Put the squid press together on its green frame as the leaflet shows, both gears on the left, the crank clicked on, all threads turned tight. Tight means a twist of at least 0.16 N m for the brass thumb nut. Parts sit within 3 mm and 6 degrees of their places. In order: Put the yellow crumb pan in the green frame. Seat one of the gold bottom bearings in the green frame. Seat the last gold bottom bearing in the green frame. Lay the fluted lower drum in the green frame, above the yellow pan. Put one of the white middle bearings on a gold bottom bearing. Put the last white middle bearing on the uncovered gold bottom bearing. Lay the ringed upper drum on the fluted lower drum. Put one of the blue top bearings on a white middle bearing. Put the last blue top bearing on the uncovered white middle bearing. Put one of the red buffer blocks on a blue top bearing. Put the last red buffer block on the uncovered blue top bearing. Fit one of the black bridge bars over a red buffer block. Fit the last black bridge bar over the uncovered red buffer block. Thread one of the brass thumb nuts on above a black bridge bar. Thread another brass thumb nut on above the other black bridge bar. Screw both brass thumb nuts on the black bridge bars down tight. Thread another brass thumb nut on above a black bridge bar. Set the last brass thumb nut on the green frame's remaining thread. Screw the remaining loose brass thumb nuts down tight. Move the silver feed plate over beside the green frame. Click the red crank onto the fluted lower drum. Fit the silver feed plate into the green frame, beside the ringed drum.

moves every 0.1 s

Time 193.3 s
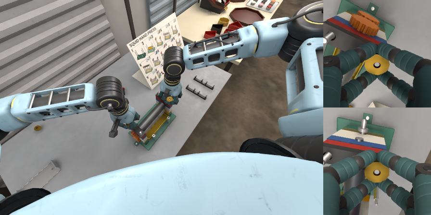C562 R510623327500600500586500448000t519492630i519507629m481506629r481493629e580540315 L466623297500600500403500526000t519507629i519493630m481493630r481508629e394566272

R499499498500567500500i500493497m500492497r500508497 L499499498500567500500t500498500i500506498m500506498
R499499498500572500500t500505498i500491496m500491496r500509496e499498500 L499499498500572500500t500497499i500507497m500507497r500493497
R499499498500575500500i500492497m500493496r500508496 L499499498500575500500
R499499498500576499500t499503499i500495499m500496498r500505498 L499500498500576500500t500498499i500505498m500505498r500495498
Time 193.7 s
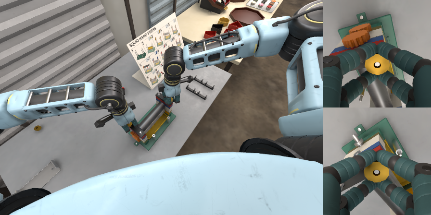C562 R510623327499600500523500403000t519493630i519507629m481505629r481494629e580539315 L466622297500600500451500587000t519507629i519493630m481493630r481508629e393563273

R499499498500576499500t499502500i500497500m500498499r500503499e498499501 L499500498501576500500t499500500i500503499m500503499r500497499e501489503
R500499498500576500500t499501500i500499500m500499500r500501500 L499499498501576500500i500502500m500501500r500498500
R500499498500576500500t500501500m500501500r500501500e500498500 L499499498501576500500t499501501i500501500r500499500
R500500498500576500500t500501500i500500499r500499500 L499500499500576500500m500499500r500499500
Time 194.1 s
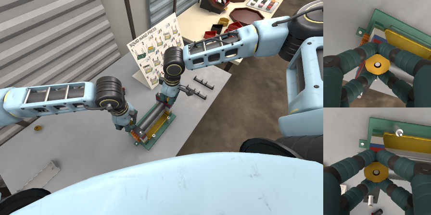C562 R510623327500600500450500413000t519491630i519507630m481506630r481493630e580539315 L466623297500600500524500597000t519508630i519493630m481493630r481509630e394560274

R500500498500576500500t499500500i500501500m500501500 L499500499500576500500t500501501i500500499
R500500498500576500500e499498500 L499500499500576500500i500499500r500499500
R500500498500576500500i500501501m500501501r500499500 L500500498501576500500m500499500e502490503
R500500498500576500500 L500500498501576500500
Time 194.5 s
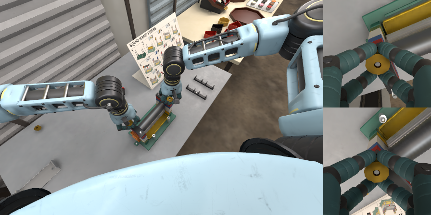C562 R510623327500600501400500491000t518491630i519507630m481508630r481493630e580538315 L466622297500600500593500537000t519508631i519492630m481493630r481509630e394557275

R500499497500576500500i500501501m500501501 L500500499501576500500
R500500497500576501500 L499500498500576500500r500499500
R500500497500576501500t500499500m500501500e500500500 L500500498500576500500
R500500497500576501500i500501500r500499501 L500500498500576500500t500501500r500499500
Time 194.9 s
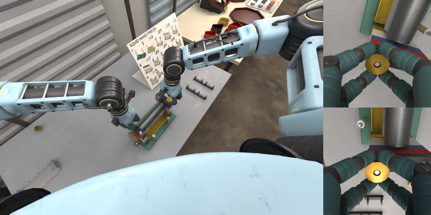C562 R510623327500600500427500569001t518491630i519508630m481509631r481493630e580539315 L466623297500600500589500454001t519508631i519491630m481492630r481509631e394554275

R499500497500576500500 L499500498501576500500
R499500498500577500500e497500501 L499500498501576500500r500501500
R499500498500576500500 L499500498500576500500
R499500498500576500500t500501500i500499500m500499500r500499500e499497500 L499500499500576500500
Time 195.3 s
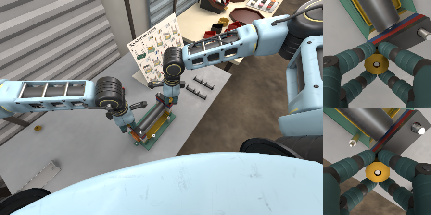C562 R510623327500600500504500600002t518490631i519509630m481509631r481492630e579538315 L466623297500600500524500403002t519509631i519490631m481492630r481509631e394552276

R499500498500576500500m500498500r500500499 L499500499500576500500e502492502
R499500498500576500500m500498499 L499500499500576500500r500499500
R500500498500576500500 L500500499500576500500i500501500
R500500498500572500500t500499500i500501500m500500499r500498501 L500500499501572500500t499502500i500499500m500498500r500501500
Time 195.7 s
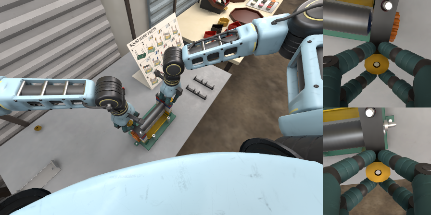C562 R510623327500600500571500571002t519491631i519509631m481509631r481492630e579538315 L466623297501600500452500412002t519509631i519490631m481492630r481509631e395550276

R500500498500561500500t500495500i500505500m500505500r500494501e499499500 L500500498501561500500t499505500i500495500m500494501r500505500
R500499498500525500500t500492500i500508500m500507500r500491501 L499500498500525501500t499508500i500493500m500491501r500507500
R500499498501486500500i500508501m500507501r500491501 L500499499500487501500i500493500m500491501r500507500e502499502
R501499498501454500500i500508501m500505501 L501499499500454500500i500494501m500492501
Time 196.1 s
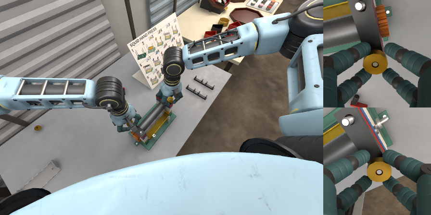C562 R510623327500600500593500538014t519484631i519514630m481515631r481485631e579537315 L466623297500600500422500438015t518516631i519485631m481485631r481515631e395549277

R501500499500437500500i500506501 L501499499500437500500i500497500m500496500
R501500499500429500500i500502500m500501500r500499500e501500500 L500500499500428500500i500499500m500499500
R500500499500426500500i500499500 L500500499500425500500m500501500
R500499499500424500500 L500500499500424500500i500501500
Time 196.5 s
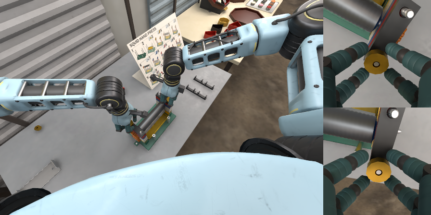C562 R510623327500600500533500594019t519483631i519518631m481517631r481483631e579538315 L466623297500600500495500400019t518517631i519482631m481482631r481517631e395551277

R500499499500424500500e500501500 L500499499500424499500e499505498
R500499499500424500500 L500500499500424500500
R500500499500424500500 L500499499500424500500
R500500499500424500500e498502501 L500500499500424500500
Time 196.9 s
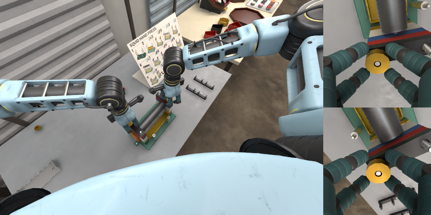C562 R510623327500600500450500587018t519483631i519517631m481517631r481483631e580538315 L466623298500600500572500431018t518517631i519483631m481483631r481517631e394553276

R500500499500424500500 L500500499500424500500
R500500499500424500500 L500500498500424500500
R500499499500424500500e500500500 L500499499501424500500
R500499499500424500500 L500500498500424500500
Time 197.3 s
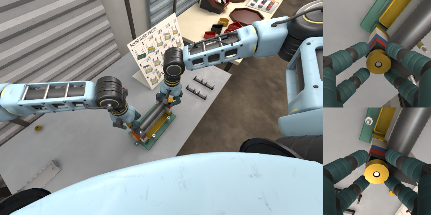C562 R510623327500600500402500520018t519483631i519517631m481517631r481483631e580539315 L466623297500600500600500509018t518517631i519483631m481483631r481517631e394556275

R501499499500424500500 L501499499500425500500e500507499
R500500499500424500500 L501500498500425500500
R500500499501424500500e497501501 L500500499500424500500
R500500499501424500500 L500500499500424500500
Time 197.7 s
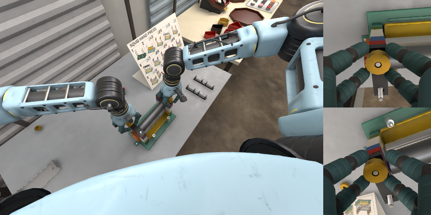C562 R510623327499600500421500439018t519483631i519517631m481517631r481483631e580540315 L466623297500600500559500581018t518517631i519483631m481483631r481517631e394558275

R500499499501424500500 L500500499500424500500
R501499499500424499500e500499500 L500499499500424500500
R501499499500424499500 L501500499500424500500e501506500
R500500499500424500500 L500500499500424500500
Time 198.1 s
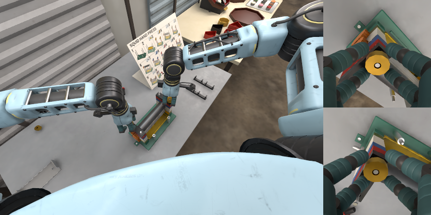C562 R510623327500600500483500401018t519483631i519517631m481517631r481483631e580539315 L466623297500600500489500599018t518517631i519483631m481483631r481517631e394561274

R500500499500424500500t500504500i500495500m500495500r500505500 L500500499500424500500t500496500i500504500m500505500r500496500
R500500498500424500500e501500500 L500500499500424500500
R500499499501425500500i500495500m500495500r500505500 L501499499500425499500i500505500m500505500r500496500
R500499499501429500500i500496500m500496500r500504500 L500499499500429499500t500496500i500504500m500501500r500496500
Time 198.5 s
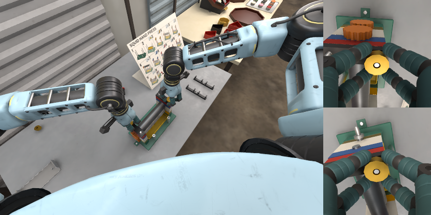C562 R510623327500600500571500429010t519486631i519512631m481512631r481487631e580540315 L466623297500600501412500548010t518513631i519487631m481487631r481514631e394564273

R500499499500437500500t500502499i500496498m500496498r500504498e500499500 L500499499500436499500t500499500i500502499m500503499r500498499
R500499499500456500500t500506498i500490496m500491496r500509496 L500500498500456500500t500496499i500507498m500508497r500493498
Rt500508497i500486494m500488495r500511495 L500500499500476500500t500493497i500511495m500514494r500489495
R499500498500490500500r500510496 Li500511495m500514494r500489495
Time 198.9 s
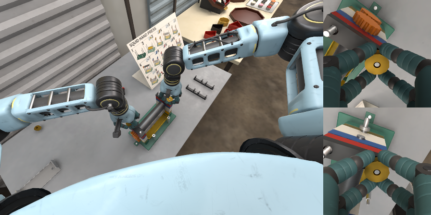C562 R510623327500600500595500469001t519491629i519508629m481506629r481493629e580539315 L466623297500600500400500503001t518509629i519492629m481493629r481508629e394566272

Rt500504499i500492497m500494498r500506498 Li500508497m500509497r500493497
R499499498i500494497m500495498r500505498 L499499498500499500500t500498500i500505499m500505499r500496499
Ri500493497m500494498r500506498
Rt500504499i500491496m500492497r500508497 Li500505498m500505498
R499499498500510500500t500509496i500484492m500485493r500515493 L499500498500510500500t500494497i500510495m500510495r500490496
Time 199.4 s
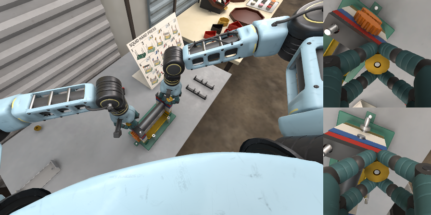C562 R510623327500600500596500471000t519492629i519508630m481506629r481493629e580539315 L466622297500600500400500501000t519509630i519493630m481493630r481508629e394566272

R499500498500527500500t499511495i500480490m500482490r500519490 L499500498500527500500t500493497
R499499498500546500500i500482491m500485492r500516492 L499500498500545500500m500510495
R499499498500560500500t499506497i500487493m500489494r500511494e499499500 L499500498500559500500t500496499i500508497m500508497r500492497e500489503
R499499498500568500500t499504499i500491496m500493497r500508497 L499499498500567500500i500509496m500509496r500491496
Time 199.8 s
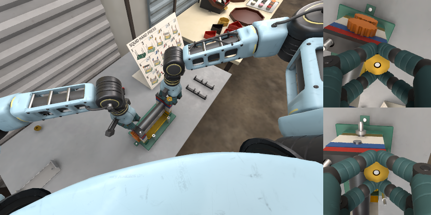C562 R510623327500600500582500442000t519494629i519505629m481504628r481496628e580540315 L466623297500600500405500533000t519507629i519493629m481494629r481507629e394565273

R499499498501571500500t499502499i500494497m500496498r500505498 L499499498500571500500t500495498i500510496r500490496
R499499498500572500500t499501500i500496498m500497499r500503499e497500501 L499500498500573500500t500496499i500508497m500507497r500492497
R499499498500573500500t499501500i500498499m500499499r500502499 L499500499500573500500t500498499i500505498m500505498r500494498
R499500499500573500500t499500500i500499500m500501500r500501500 L499500499501573500500t499499500i500503499m500502499r500496499
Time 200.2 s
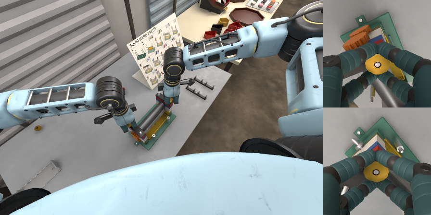C562 R510623327500600500506500400000t519492630i519506629m481505629r481494629e580540315 L466623297500600500466500594000t519507630i519493630m481494630r481508630e394562274

R500500498500573500500i500501500r500499500e499499500 L499500499501573500500t499500500i500502499m500501499r500497499
R500500498500573500500m500502500 L499500499501573500500i500501500m500501500r500498500
R500500498500573500500t500500501m500502501r500499501 L499500499501573500500t500501500i500501500m500499500r500499500
R500500498499573500500t500501500i500498500m500499500r500502500e498499500 L499500498500573500500i500499500e501491502
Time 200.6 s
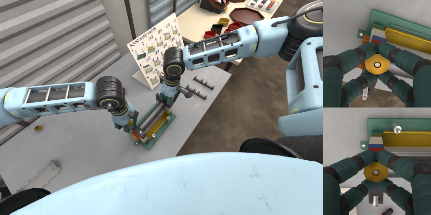C562 R510623327500600501431500427000t519491630i519507629m481506629r481493629e580539315 L466623297501600500546500589000t519508630i519492630m481493630r481508630e394559274

R500500498499573500500t500504499i500495498m500495498r500505498 L499500498500573501500t500501501m500499500r500501500
R500500498500573500500t500503499i500496499m500496499r500504499 L499500499501573501500
R500500498500573500500t499502499i500498499m500498499r500502499e500498500 L500500499501573500500
R500500497500573500500t499501500i500499500m500499500r500500499 L500500499500573500500r500499500
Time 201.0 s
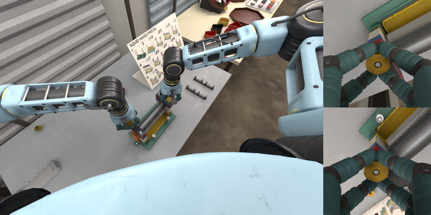C562 R510623327500600501400500500000t519492630i519506630m481506630r481494630e580539315 L466623297500600500596500528000t519508631i519492630m481493630r481509630e394556275

R500500497500573500500t499500500i500501500m500501500r500499500 L500500498500573500500m500499501e501492502
R500500497500573500500 L500500498500573500500t499501500
R500500497500573500500t500499500m500501500r500499501e500498500 L500500498500573500500
R500500497500573501500i500501500r500498501 L499500498500573500500
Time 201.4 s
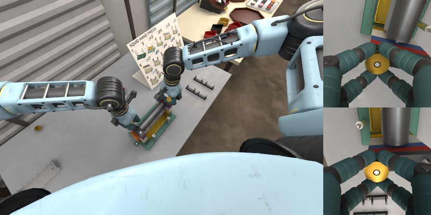C562 R510623327500600500432500573000t519492630i519508630m481507630r481494629e579539315 L466623297500600500586500449001t519508630i519491630m481492630r481509630e394554276

R499500497500573501500m500501501 L499500498500573500500m500499500e501490502
R499500497500573500500 L499500498500573500500
R499500497500573500500t500501500i500499500m500499500r500499500e497500501 L499500498500573500500
R499500498500573500500i500497499m500498499r500501500 L499500498500573500500
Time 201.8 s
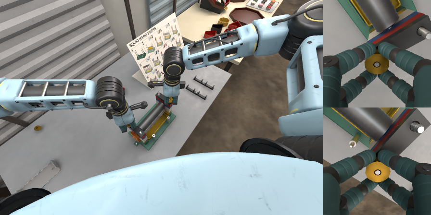C562 R510623327500600500507500600001t519491630i519509630m481509631r481493630e579538315 L466623297500600500521500402001t519509630i519491630m481492630r481509630e394551276

R499500498500573500500m500497499e499497500 L499500499500573500500
R499500498500571500500i500498499m500498499r500500499 L499500499500571500500t500502500i500499500m500499500r500501500
R499500498500566500500t500497500i500503500m500502500r500496500 L499500499500566500500t500504501i500497501m500496501r500504501
R500500498500545500500t500489501i500511501m500511501r500487501 L499500499500545500500t500512501i500489501m500488501r500512501
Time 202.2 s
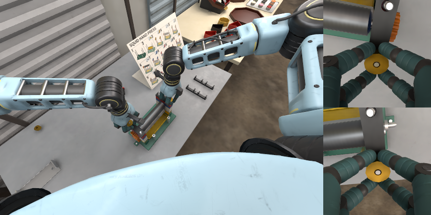C562 R510623327500600500570500571001t519491630i519508630m481509630r481493630e579538315 L466623297500600500453500412003t519509630i519490630m481491630r481509630e395549277

R500500498500512500500t500481501i500519501m500519501r500479502 L500500499500512500500t500518501i500482501m500481501r500519501
R501500498500481500500i500522501m500520500r500478501 L500500499500480500500t500517500i500481500m500480500r500516500
R501500498501460500500i500518500m500513500r500487500e500498500 L501499498500459500500t500510500i500488500m500488500
R501499499501449500500i500507500m500505500r500495500 L501500499500449500500t500503500i500496500m500495500
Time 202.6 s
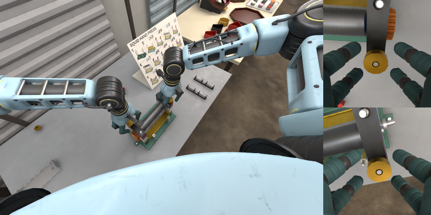C562 R510623327500600500574500567039t519473631i519528631m481528631r481472631e580538315 L466623297500600500448500415040t519528631i519472631m481472631r481526631e395550277

R500499500500445500500i500501500 L500500499500446500500
R500500500500444500500i500497500m500499500 L500500499500445500500i500501500e500502500
R500500499500444500500 L500499499500444500500
R500500499500444500500 L500499499500444500500m500501500
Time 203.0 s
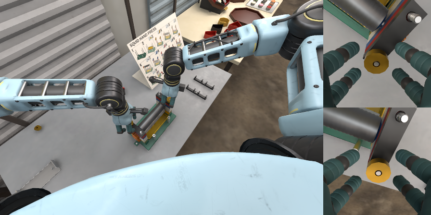C562 R510623327500600500521500598040t519472631i519529631m481528631r481471631e580538315 L466623297500600500507500400040t519528632i519472631m481471631r481528631e395551277

R500499498500444500500e500499500 L500500499500444500500
R502499500500446500500 L499500497500446500500
R506500503500449500500 L496500493501449500500
R509500506500460500500 L493500490501460500500
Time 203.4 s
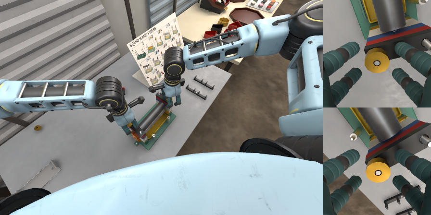C562 R510623327500600500461500592040t519472631i519528631m481528631r481471631e580538315 L466623297500600500563500422040t519528632i519472631m481472631r481528631e394553276

R511500507500475500500 L492500488500475500500
R510500506t500506500i500495500m500495500r500505500 L493500490t500494500i500506500m500505500r500495500
hold
Ri500495500m500495500r500505500 L498500496500499500500t500494500i500506500m500505500r500495500
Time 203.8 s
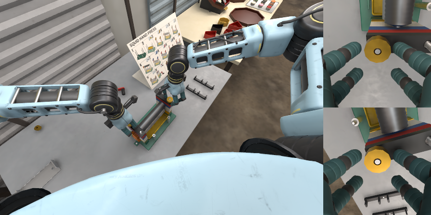C562 R513623329500600500442500582033t519476631i519525631m481525631r481474631e583539314 L463623294500600500578500438033t519524632i519475631m481475631r481525631e391553273

Rt500506500i500495500m500495500r500505500 Lt500494500i500506500m500505500r500495500
Rt500506500i500495500m500495500r500505500 Lt500494500i500506500m500505500r500495500
Rt500506500i500495500m500495500r500505500 Lt500499500i500506500m500505500r500495500
Rt500500499i500501500m500495500r500505500 Lt500500499i500501499m500505500r500495500
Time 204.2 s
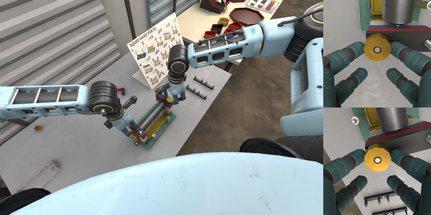C562 R514623330500600500442500581026t519480632i519522631m481521631r481479631e583539314 L463623294500600500578500438025t519521632i519479632m481480631r481520631e391553273

Rm500495500r500505500 Lm500505500r500495500
Ri500500499m500495500r500505500 Lm500505500r500495500
Rm500495500r500505500 Lm500505500r500495500
Rm500495500r500505500 Lm500505500r500495500
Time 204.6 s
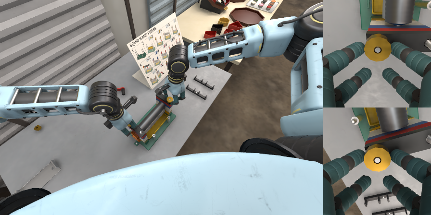C562 R514623330500600500442500582028t519479631i519523631m481514631r481485631e583539314 L463623294500600500578500438027t519522631i519479631m481486631r481514631e391553273

Rm500495500r500505500 Li500501500m500505500r500495500
Rm500495500r500505500 Lm500505500r500495500
Rm500495500r500505500 Lm500505500r500495500
Rm500495500r500505500 Li500501500m500505500r500495500
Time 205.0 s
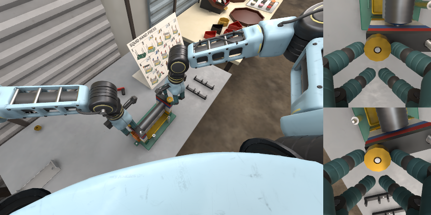C562 R514623330500600500442500582028t519479631i519523631m481509631r481491631e583539314 L463623294500600500578500438027t519522631i519478631m481491631r481509631e391553273

Rm500495500r500505500 Li500502499m500501499r500499499
Rt500509497i500487496m500488494r500512494 Lt500489496i500517494m500514492r500486492
Rt500515494i500477491m500479487r500520487 Lt500480492i500531486m500526483r500474483
Rt500512496i500482494m500484490r500516490 Lt500474487i500538478m500533475r500467475
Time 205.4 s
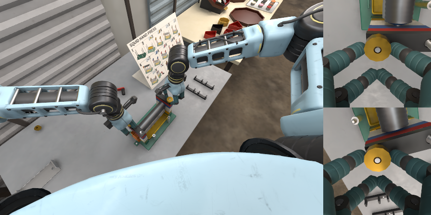C562 R514623330500600500442500582024t519481630i519521630m481505631r481494631e583539314 L463623294500600500578500438023t519520630i519480631m481495630r481505630e391553273

Ri500482494m500483491r500517491 Lt500475488r500468476
Rt499512496i500481494m500483491r500517491
Ri500480493m500482490r500518490 Lt500476489
Rt500513496
Rt500516494i500476490m500478487r500522487
Rt500518493i500472487m500475484r500525484
Rt500521491i500469485m500472481r500528481
Rt500523490i500466482m500469478r500531478
Rt500525488i500463479m500467475r500533475
R501499499
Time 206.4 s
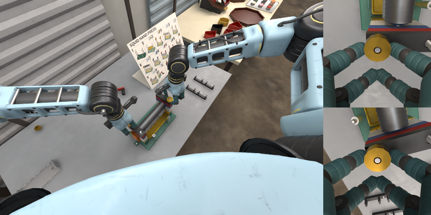C562 R514623330500600500442500582022t519482630i519520630m481504630r481495630e583539314 L463623294500600500578500438021t519519630i519481631m481495629r481505629e391553273

hold
hold
L499499500500506500500
L499499500500512500500
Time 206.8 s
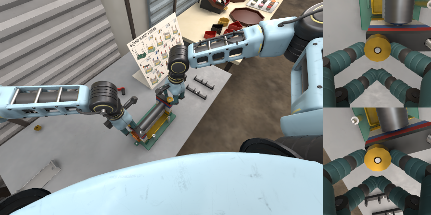C562 R514623330500600500442500582022t519482630i519520630m481504630r481495630e583539314 L463623294500600500576500435021t519519630i519481630m481495629r481505629e391553273

L498499501500517500500
L498499501500519500500
L498499501500519500500
L498499501500519500500
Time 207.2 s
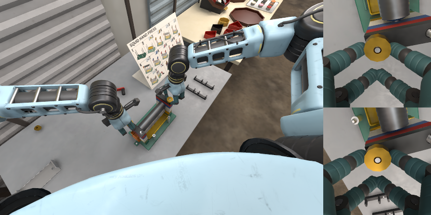C562 R514623330500600500442500582022t519482630i519520630m481504630r481495630e583539314 L462623294500600500561500421021t519519630i519481631m481495629r481505629e391553273

L498499501500519500500
L499499502501520500500
L499499502501520500500
L499499502500520500500e500494501
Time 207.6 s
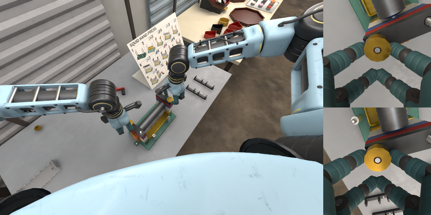C562 R514623330500600500442500582022t519482630i519520630m481504630r481495630e583539314 L462623295500600500543500410021t519519630i519481630m481495629r481505629e391552273

L499499502500519500500
L499499502500519500500
L500499502500520500500
L500499502500519500500
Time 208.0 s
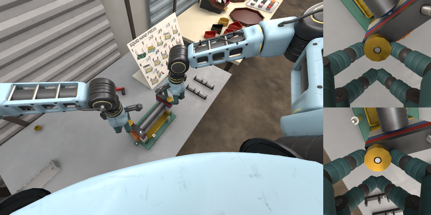C562 R514623330500600500442500582022t519482630i519520630m481504630r481495630e583539314 L462623296500600500525500403021t519519630i519481630m481495629r481505629e391551273

L500499501500516500500
L500499500500512500500
L500499500500509500500
L500499500500508499500
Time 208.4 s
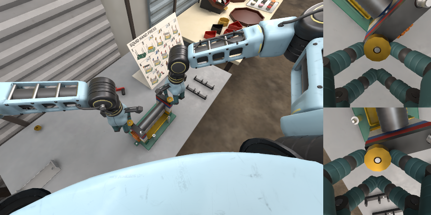C562 R514623330500600500442500582022t519482630i519520630m481504630r481495630e583539314 L461623297500600500509500400021t519519630i519481630m481495629r481505629e391551273

L500499500500507499500
L500499500500507500500
L500499500500507500500
L501499500500507500500
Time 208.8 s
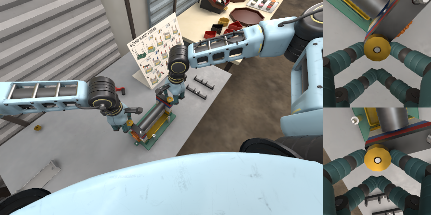C562 R514623330500600500442500582022t519482630i519520630m481504630r481495630e583539314 L461623297500600500502500400021t520519630i519481630m481495629r481505629e391550273

L501499500500507500500
Rt499523489i501463479 L501499500500508500500
L500499500500508500500
L500499499500507500500
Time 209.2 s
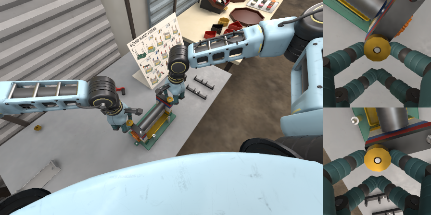C562 R514623330500600500442500582022t519482630i519520630m481504630r481495630e583539314 L461623298500600500495500400021t520519630i519481630m481495629r481505629e392550273

L500499499500507500500
L501500499500498500500
L501500498500497500500i501537478
Li501536478
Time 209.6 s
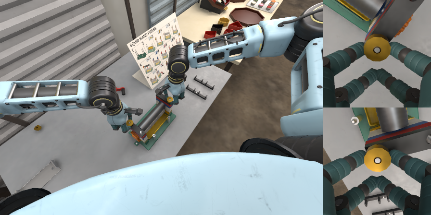C562 R514623330500600500442500582022t518482630i519520630m481504630r481495630e583539314 L462623298500600500495500400021t520519630i519481630m481495629r481505629e392550273

Li501536478
Li501537478
L501499499500502500500i502537478
L501499500500505500500i502537478
L501499500500508500500i502537478
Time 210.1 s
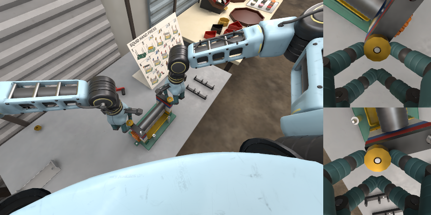C562 R514623330500600500442500582022t518482630i519520630m481504630r481495630e583539314 L462623298500600500494500400021t520519630i519481630m481495629r481505629e392550273

L501499501500510500500i502536478
L501499501500511500500i502536478
L501499501500512500500i502537478
L501500501500511500500i502536478
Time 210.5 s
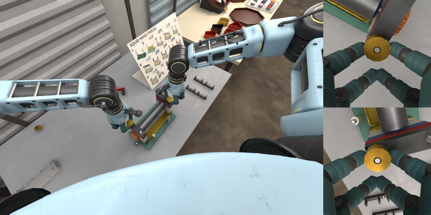C562 R514623330500600500442500582022t518482630i519520630m481504630r481495630e583539314 L462623299500600500482500402021t520519630i519481630m481495629r481505629e392550274

L501500501500509500500i502537478
L501499500500506500500i502536478
L501499500500505500500i502536478
L500499500500505500500i502537478
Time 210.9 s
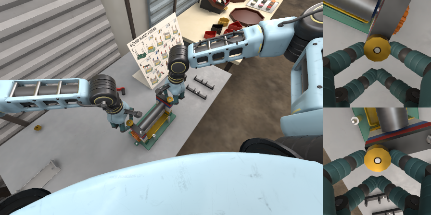C562 R514623330500600500442500582022t518482630i519520630m481504630r481495630e583539314 L462623299500600500476500403021t520519630i519481630m481495629r481505629e392550274

L500500499500499500500i502537478
Lt498477490i502537478
Li503537478
Li503537478
